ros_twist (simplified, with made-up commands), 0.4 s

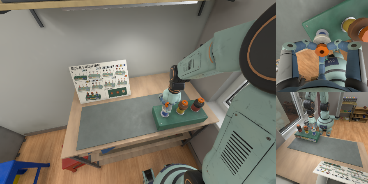R 352 -52 989, 0 1 -100, -81 -59 0, 29, tips 0 -23 131, 20 10 131, -20 11 132. Base. Camera 47 194 1534, 63 -13 -76, -21 -98 0

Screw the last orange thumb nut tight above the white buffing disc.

twist: {linear: {x: -0.001, y: -0.001, z: 0.000}, angular: {x: -0.01, y: 0.00, z: -1.22}}
gripper: {position: 0.027}
thumb: {thumb_x: 0.000, thumb_y: -0.014, thumb_z: 0.005}
index: {index_x: 0.020, index_y: 0.014, index_z: 0.010}
middle: {middle_x: -0.022, middle_y: 0.011, middle_z: 0.010}
cmd_vel: {linear: {x: 0.000, y: 0.000}, angular: {z: 0.000}}
